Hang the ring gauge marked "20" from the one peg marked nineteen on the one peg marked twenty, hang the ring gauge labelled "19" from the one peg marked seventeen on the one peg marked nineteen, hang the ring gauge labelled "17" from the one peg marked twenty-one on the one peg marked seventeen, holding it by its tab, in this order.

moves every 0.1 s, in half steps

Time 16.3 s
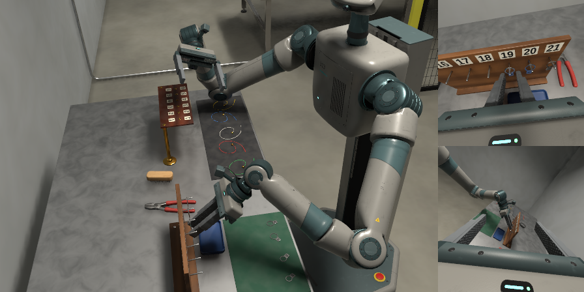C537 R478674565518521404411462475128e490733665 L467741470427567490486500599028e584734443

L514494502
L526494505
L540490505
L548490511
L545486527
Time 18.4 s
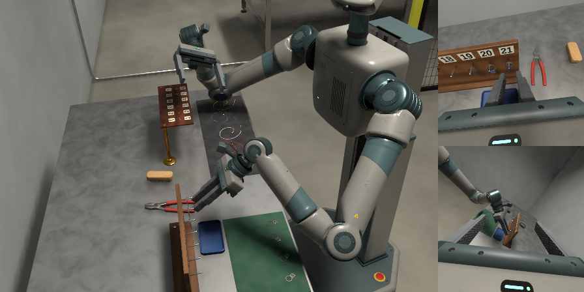C537 R478674565518521404411462475128e490733665 L468739494427567489486500599028e572739454

L474506495
L484502498
hold
hold
hold
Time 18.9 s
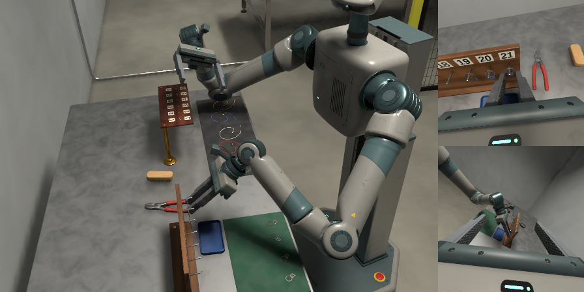C537 R478674565518521404411462475128e490733665 L464740493427567490486500599028e570738455

L502498500500500500480
hold
hold
hold
L506496500500500500496
L512490500
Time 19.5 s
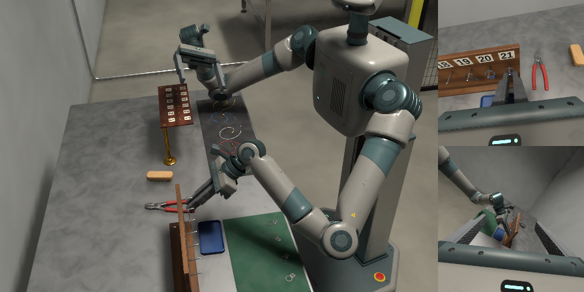C537 R478674565518521404411462475128e490733665 L464740493427567489486500599011e570738455

L522486502
L534486505
L542490499
L544492487e528496477
L541494465e541490465
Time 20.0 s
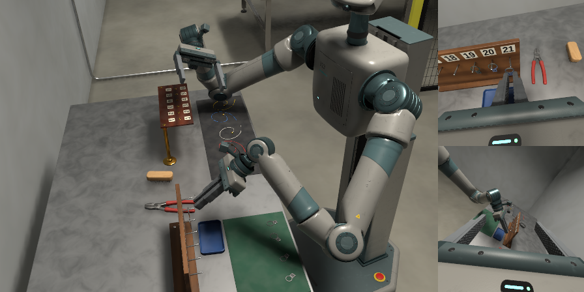C537 R478674565518521404411462475128e490733665 L471738493427567489486500599011e573738453

L531496439
L524498418
L518498406
L516498404
L516498404
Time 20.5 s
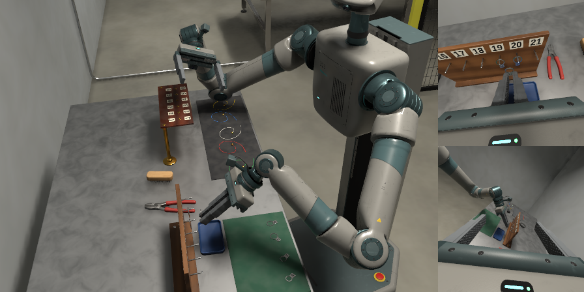C537 R478674565518521404411462475128e490733665 L476738475427568490486500599011e585734443

L516498404
L516498404
L516498404500498502500
L516498408
L510498422
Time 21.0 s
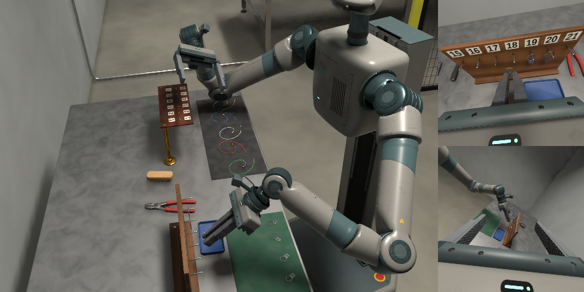C537 R478674565518521404411462475128e490733665 L479738455427567489485499599011e598729435

L501498440
L497500462
hold
hold
hold
hold
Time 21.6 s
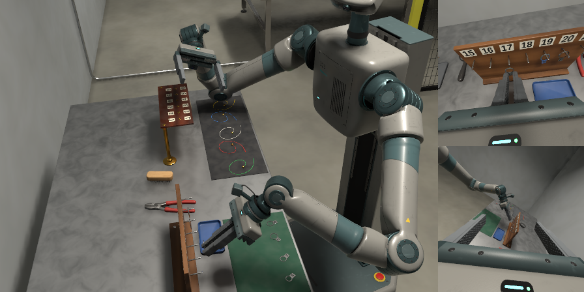C537 R478674565518521404411462475128e490733665 L478738449427567489485500599011e602727433

L492496500
L484498500
L476498500
L474500499
L472502497
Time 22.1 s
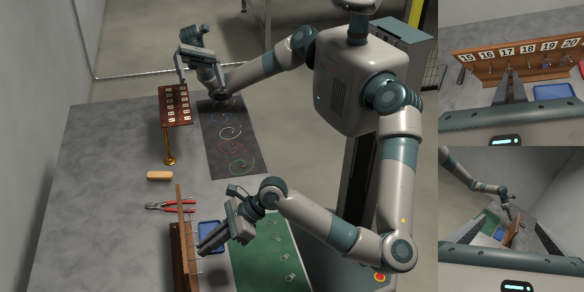C537 R478674565518521404411462475128e490733665 L474738448427567489485499599011e599728434

L474504497
L480506498
L488508500
hold
L500502500500500500517
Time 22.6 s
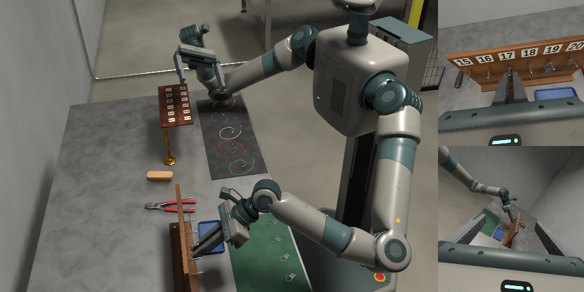C537 R478674565518521404411462475128e490733665 L470740448427567489485500599011e595728435

hold
hold
hold
L504498502
L516494502
L532488505
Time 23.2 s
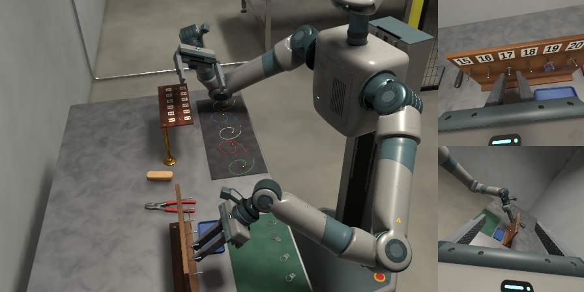C537 R478674565518521404411462475128e490733665 L471740448427567489485499599028e596728435

L550482507
L562474509500500500540
L570456511500500500540
L572434511500502500540
L572418511500502500522
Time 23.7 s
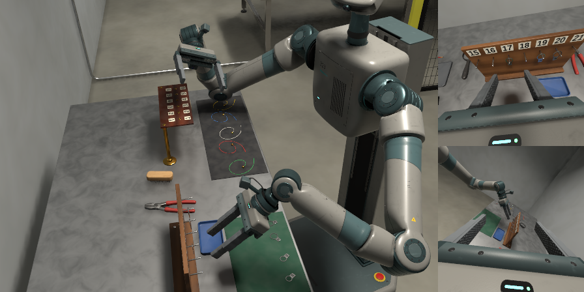C537 R478674565518521404411462475128e490733665 L484731450426567489485500599068e605725431

L566414509
L554424509
L540440507
L524464504
hold
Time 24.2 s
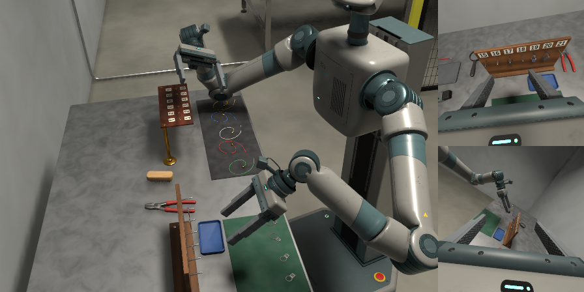C537 R478674565518521404411462475128e490733665 L494719451426567490486500599090e609717427

hold
hold
hold
hold
hold
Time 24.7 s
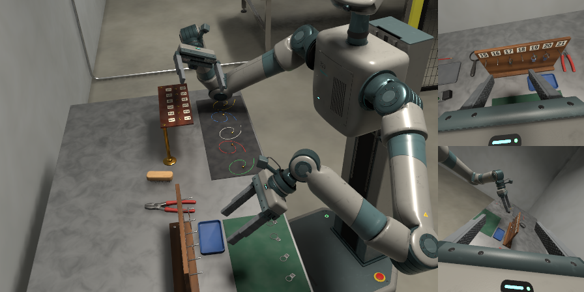C537 R478674565518521404411462475128e490733665 L494718451426567490486500599090e609717426

hold
hold
hold
hold
hold
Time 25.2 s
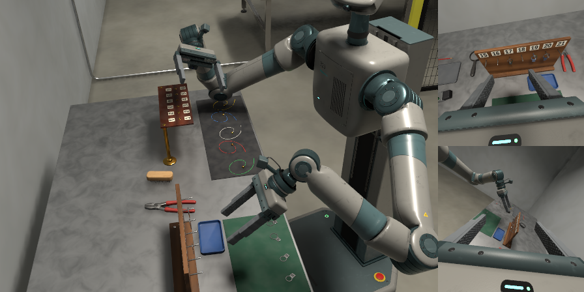C537 R478674565518521404411462475128e490733665 L494718451426567490486500599090e609717426

done
